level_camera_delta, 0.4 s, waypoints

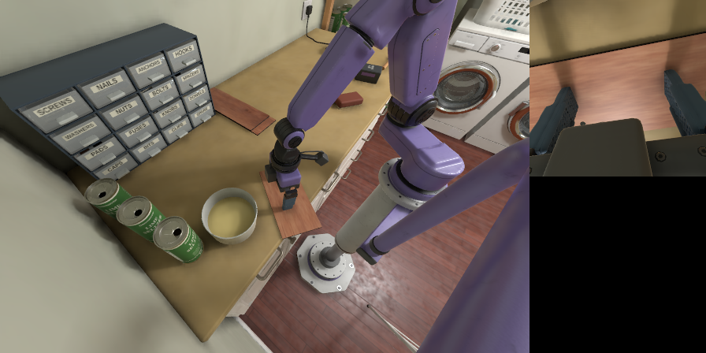R 48 484 294, 0 100 0, -28 0 96, 94. Camera 501, 0 82 58, 100 0 0

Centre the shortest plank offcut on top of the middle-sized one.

R506468485500500500501
